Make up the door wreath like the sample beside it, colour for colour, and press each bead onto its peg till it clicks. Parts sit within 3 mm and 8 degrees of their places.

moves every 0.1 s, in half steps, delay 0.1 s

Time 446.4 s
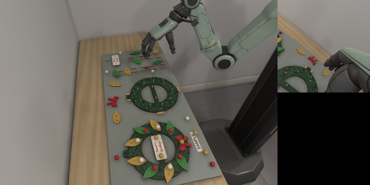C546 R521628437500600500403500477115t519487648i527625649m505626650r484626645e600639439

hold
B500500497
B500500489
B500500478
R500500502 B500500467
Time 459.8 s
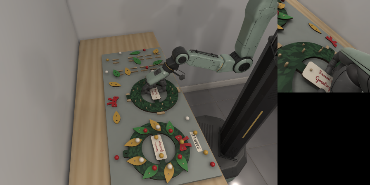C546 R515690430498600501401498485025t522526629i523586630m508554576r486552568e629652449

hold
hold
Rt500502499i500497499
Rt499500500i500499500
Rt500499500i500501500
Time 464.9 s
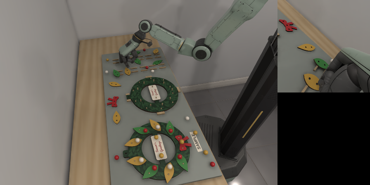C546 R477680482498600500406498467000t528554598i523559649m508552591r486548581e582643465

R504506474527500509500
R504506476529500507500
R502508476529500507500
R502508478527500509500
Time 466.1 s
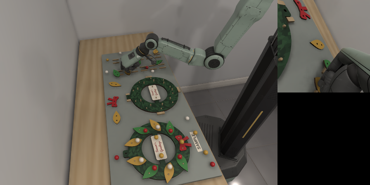C546 R478686475487593536405500467000t527554597i523557648m508553590r486548580e594649453

R502502474
R506502475
R512502478
R515502482
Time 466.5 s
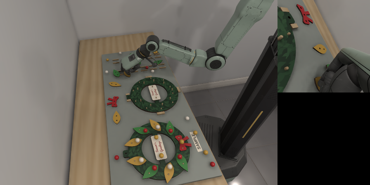C546 R478686470487593536405500467000t527553597i523557649m508553590r486548580e596649452

R510502489
hold
R500496500
R500488502498500498500i499501500
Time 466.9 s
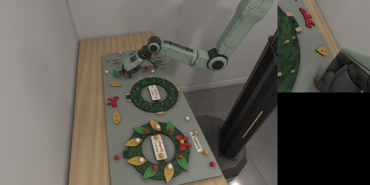C546 R480686467487593536406500467000t527553597i523557649m508553590r486548580e598650451

R499482506494500497500
R498478512488502496500i500501500
R497482518481504495500
R496488522475504494500
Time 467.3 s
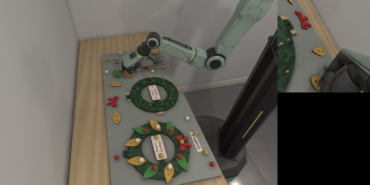C546 R480682469490595530405500468000t527553597i523557649m508553590r486548580e595649452

R496492524473504493500
R498494524473506493500
R498492524473506493500
R498492522473504493500
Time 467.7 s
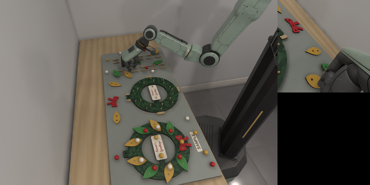C546 R480680473495599510404498472000t527553597i523557649m508553590r486548580e590647457

R498494514
R499498504494502499500
hold
hold
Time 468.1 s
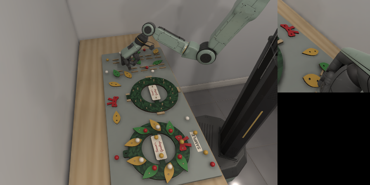C546 R480679475498600499404498474000t527553597i523557649m508553590r486548580e587646460

Ri499502501
Rt500501509i498512503
Rt498492533i497532505
Rt494464550i496547504
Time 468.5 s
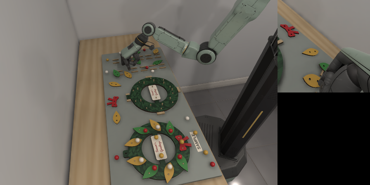C546 R480679475498600499403498474000t527553602i522563650m508553590r486548580e587646460

Rt493438538i498555497
Rt495445516i499540494
Rt498470501i500523495
Rt500490499i500511497
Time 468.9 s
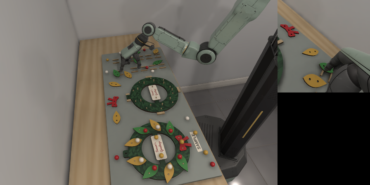C546 R480679475498600499403498474066t520498649i520614651m508553590r486548580e587646460

Rt500496499
hold
Rt500502501i500498501
Rt500507501i500494501
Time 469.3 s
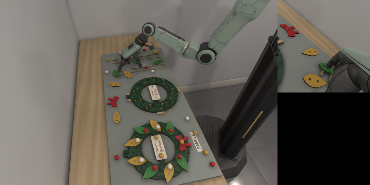C546 R480679475498600499403498474082t519487647i520625648m508553590r486548580e587646460

Rt500510501i500491501
Rt500511501i500491501
Ri500491500
Rt500506500i500490500
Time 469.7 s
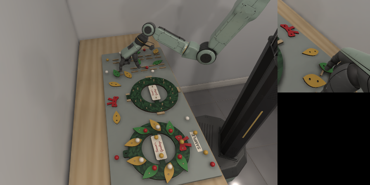C546 R480679475498600499403498474066t520498649i520614650m508553590r486548580e587646460

Ri500489499
Rt500502498i500490494
Rt500505499i501490488
Rt500508499i502491484
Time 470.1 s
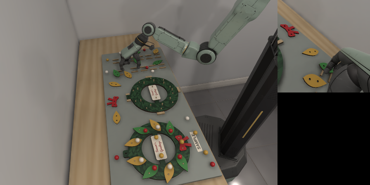C546 R480679475498600499403498474052t520504649i520598646m508553590r486548580e587646460

Rt500509495i502491487
Rt501510488i501496493
Rt502511483i501496498
Rt501510486
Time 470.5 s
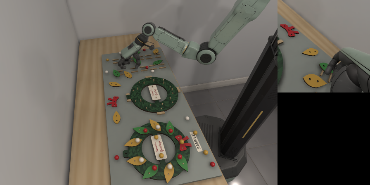C546 R480679475498600499403498474034t521517640i522588631m508553590r486548580e587646460

Rt500504497
Ri500496499m500500498r500500498
Rt500500498i499500500m501500500r500500499
Rt501502496m500500501
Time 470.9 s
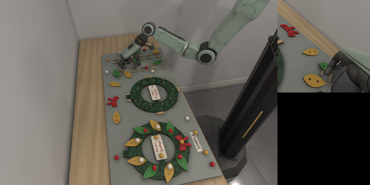C546 R480679475498600499403498474026t521523633i523584630m508553589r486548579e587646460

Rt501503496i500501500m500500501r500500501
Rt500498500
Rt500502500
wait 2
R492516485500486498500
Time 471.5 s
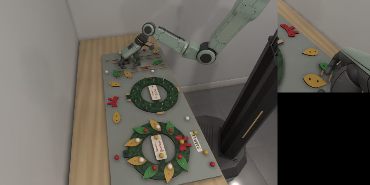C546 R480679475498600499403498474024t522526629i522586630m508553590r486548580e587646460

R487530469502472498500
R488538474500470500500
R492538485500474502500
R497532493500484502500
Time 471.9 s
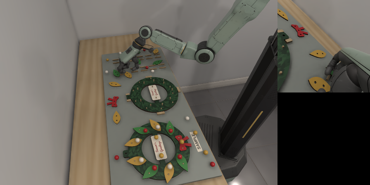C546 R478684471499600500408499461023t522527629i522586630m508553590r486548580e584645461

R500526498
R500520500
R500516500
hold
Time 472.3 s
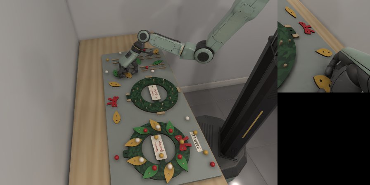C546 R477691469498600499412498452023t522527629i522586630m508553590r486548580e583644461

R502508500
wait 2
Rt500503500i500497501
Rt500504500i500495501
hold
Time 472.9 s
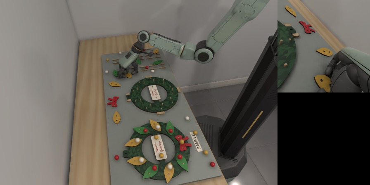C546 R477691469498600500412498452023t522527629i522586630m508553590r486548580e583644461

Rt500504500i501495500
R504508503500500498500i501495500
Ri501495500
Rt499498499i500498499
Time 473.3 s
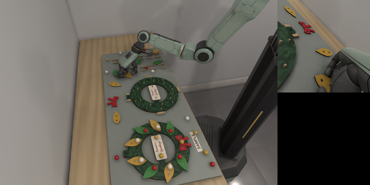C546 R477691469498600499412498452017t523531629i523582631m508553590r486548580e583644461

Rt499501499i500496499m500500497r500500498
Rt500502499m500499496r500500496
Rm500500496
Rt500503499i501496499m500500496r500500496
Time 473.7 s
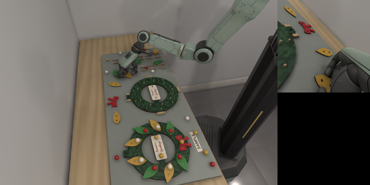C546 R477692469498600499412498452017t523531628i523582630m508552587r486549578e583644461

Ri501495499m500500496r500500497
Rm500500496r500500497
R504502501m500500496r500501497
R504494501
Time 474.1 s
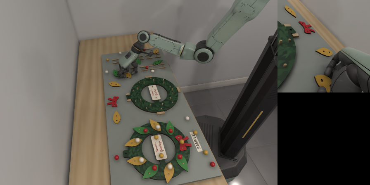C546 R477692469498600499412498452017t523531628i523582630m508552582r486549573e583644461

R504478501m500501497r500501497
R504460499
R520452491500498500500
R546452481
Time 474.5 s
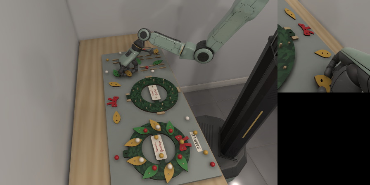C546 R478687469498600499412498453017t523531629i523581631m508553578r486550570e583644461

R569464473500496500500
R584480467
R591494462498496498500
R593500463498494498500
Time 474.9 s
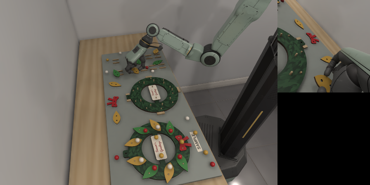C546 R491679464497600500413498451017t523531629i523581631m508553578r486550569e594648457

R585506465
R574512470498496498500
R556522479
R532532489
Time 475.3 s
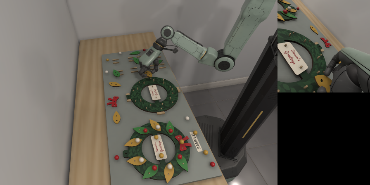C546 R508679457498600499415498448017t523531629i523581631m508553578r486550569e611652451

R513530496
hold
R500502500
hold
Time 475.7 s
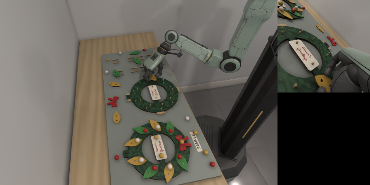C546 R515685455499600499415498447017t523531629i523581631m508553578r486550569e617652450

hold
hold
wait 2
R500502500
R500504500
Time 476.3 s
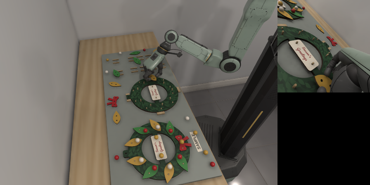C546 R515685455499600499415498447017t523531629i523581631m508553578r486550569e617652450

R500506500
R500506500
R500506500
R500508500
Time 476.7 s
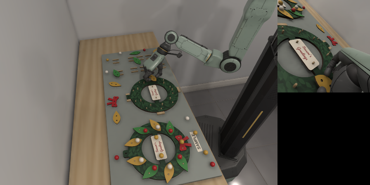C546 R515686455499600499415498447017t523531629i523581631m508553578r486550569e617652450

R500508498
R502508498
R502508500
R500508502
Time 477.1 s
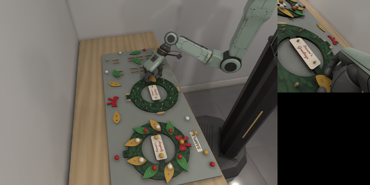C546 R515688455499600499415498447017t523531629i523581631m508553578r486550569e617652449

hold
hold
hold
R500500500
hold
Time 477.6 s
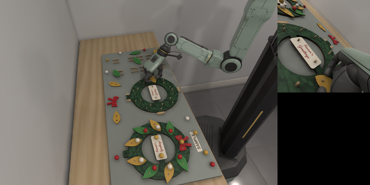C546 R515689455499600499415498447017t523531629i523581630m508553578r486550569e618652449

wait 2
Rt500502499i500497499r500501500
Rt500501500i500499500r500501500
Rt500499500i500501500r500499500
Rr500499500
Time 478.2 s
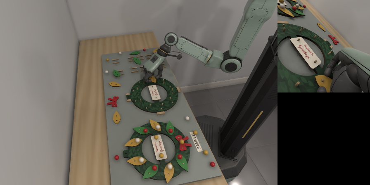C546 R515688455499600499415498447017t523531629i523581630m508553578r486551569e618652449

Rt500498500i500502500
Rt500498500
Rt500496500i500504500m500500501r500500501
Rt500497500m500499506r500499505
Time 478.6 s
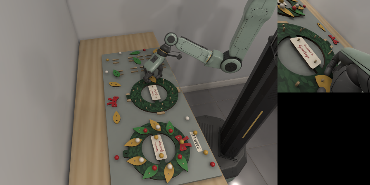C546 R515689455499600499415498447020t523529629i523583631m508553578r486550569e618652449

Ri499503500m500500507r500499507
Rm500500507r500499507
R500492502m500500506r500500505
R499472504
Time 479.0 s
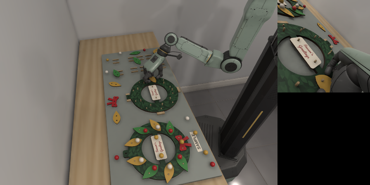C546 R515689455499600499415498447024t523526629i522586630m508553585r486548576e618652449

R501458516500506500500
R508458548498516500500m500500501r500500501
R512468577498524498500
R515484594497528495500
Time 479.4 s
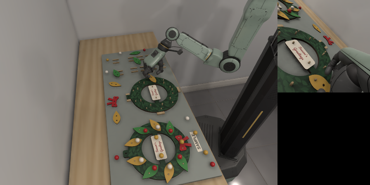C546 R515682458498600499413498450024t523526629i522586630m508553589r486549579e616652450

R516496602497532495500
R515502604497534495500
R517502604499532496500
R517500604499532496500
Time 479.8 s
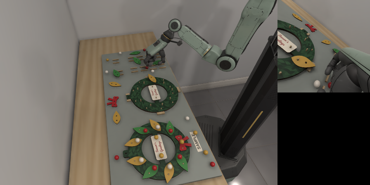C546 R519679481500600495403499474024t523526629i522586630m508553589r486548580e614652453

R517500604498532498500
R517502606498534498500
R517502606496534497500
R517500604496532497500
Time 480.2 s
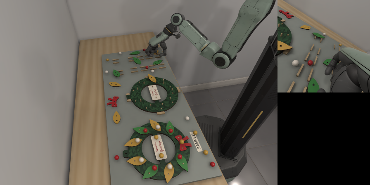C546 R523679505500600492400500499024t523526629i522586630m508553589r486548580e611651458

R516500600498530498500
R514502589498528498500
R510504575498524498500
R508514552500518498500
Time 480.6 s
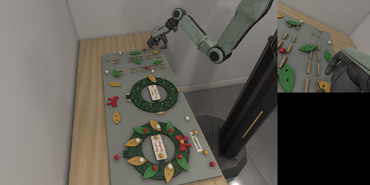C546 R526679526500599489402502522024t523526629i522586630m508553589r486548580e607650467

R505518531502510500500
R502512512502504500500
hold
R500500500
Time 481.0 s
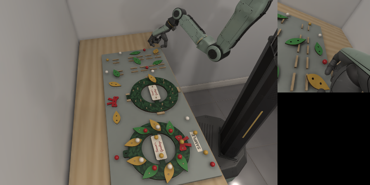C546 R527682534499599488405503530024t523526629i522586630m508553589r486548580e606649470

hold
hold
R489508492t499501500i500499500
R480514485500498500500
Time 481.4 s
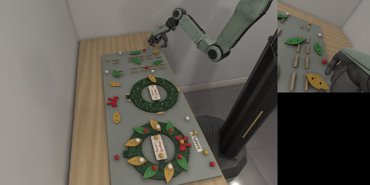C546 R527682534499599489405503531024t523526629i522586630m508553589r486548580e606649469

R484520485t500501500
R489522490
R497524495
R500522500
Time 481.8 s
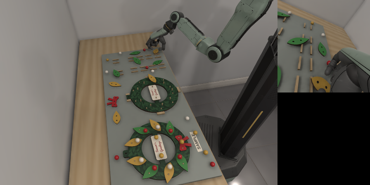C546 R524686531499599489405503530023t522527629i522585630m508553589r486548580e606649468

R500516500
R500512500
hold
hold
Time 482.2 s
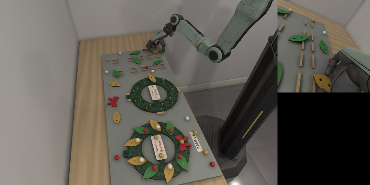C546 R524690531499599488405503530023t522527629i522585630m508553589r486548580e606650467

R500500500
hold
Rt500501500i500498500
Rt500505500i501495500
hold
Ri501495500
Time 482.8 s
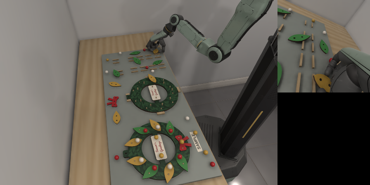C546 R524690531499599489405503530020t522528629i523583630m508553589r486548580e606650467

Rt500498500i500499500
Rt500500499i500497499m500500499r500500499
Rt500502498i500497498m500500496r500500496
Rt500504499i500496499
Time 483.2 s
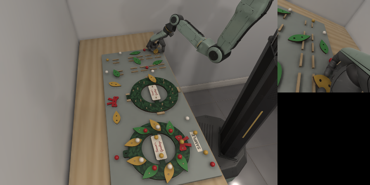C546 R524690531499599489405503530018t522529629i523580631m508553589r486548579e606650467

Rm500500496r500500496
Rm500500496r500500497
Ri501495498m500500496r500500497
R500500500m500500496r500501497
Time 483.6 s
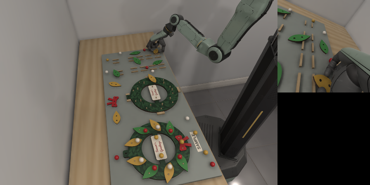C546 R524690531499599489405503530018t522530629i523581631m508553584r486549575e606650467

R500492500
R500484500m500501497r500501497
R500478500
R500476500
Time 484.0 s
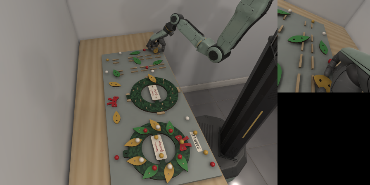C546 R524688532499599489405503530018t522530629i523581631m508553579r486550571e606649468

R500472500
R500472500
R500482500
hold
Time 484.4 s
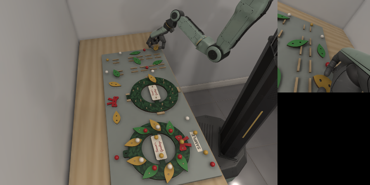C546 R524682531499599489405503530018t522530629i523581631m508554578r486550570e605649469

R500500500498498500500
hold
hold
R495490481502492500500
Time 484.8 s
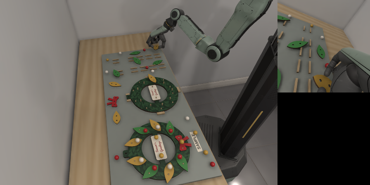C546 R524681531499599488404503529018t522530629i523581631m508554578r486550570e605649469

R489480458502482500500
R482486436502474500500
R478496423502466500500
R478500413502462500500
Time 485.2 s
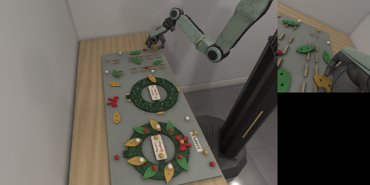C546 R522679523500599490402502517018t522530629i523581631m508554578r486550570e605649467

R477500407500460500500
R475500405500458502500
R474500402502456502500
R476500403500458502500
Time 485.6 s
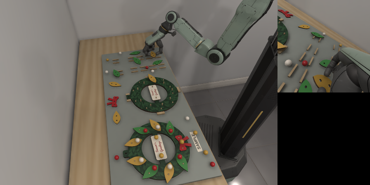C546 R517679506503600492400502491018t522530629i523581631m508554578r486550570e605650463

R475502405500458502500
R475502405500458502500
R475500405500458502500
R476500403500458502500
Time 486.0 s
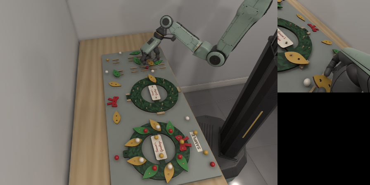C546 R512679485504600495409501459018t522530629i523581631m508554578r486550570e602650460

R474500402499458504500
R473498404497458504500
R475498405498458502500
R475500405500458502500
